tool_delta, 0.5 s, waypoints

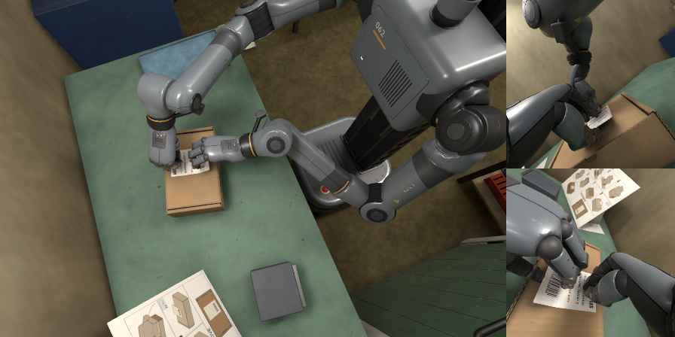R -220 761 261, 2 100 7, -22 8 -97, 0, tips 16 46 122, 24 52 124, 6 50 124, -13 51 121. L -147 750 267, -57 82 -6, 81 58 10, 23, tips 17 -26 123, 25 -65 125, 6 -65 125, -14 -62 120. Base. Camera 1657, -1 96 29, 100 1 0

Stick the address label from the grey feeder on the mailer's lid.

R499497504501500499500t500497500i500503501m500502501r500501500 L499501465484500500504t499503501i500499500m500500500r499497501 B500500500
